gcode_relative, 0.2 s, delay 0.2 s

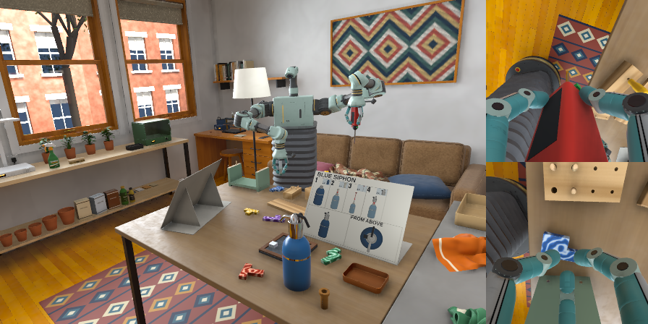R 476 -45 133, -1 -1 -100, 62 -78 0, 19, tips 0 -17 147, 15 9 147, -15 9 147. L 424 390 418, 0 1 -100, 94 34 0, 38, tips 0 24 144, 18 -21 144, -30 -3 144. Base. Camera 2322 215 705, -93 -25 -26, -24 97 -7

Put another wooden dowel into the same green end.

T1 G91 G1 X7.2 Y13.9 Z-5.3 A0.4 B0.1 C-1.1 S19.8
T2 G91 G1 X0.0 Y0.0 Z0.0 A0.0 B0.0 C0.0 S23.1
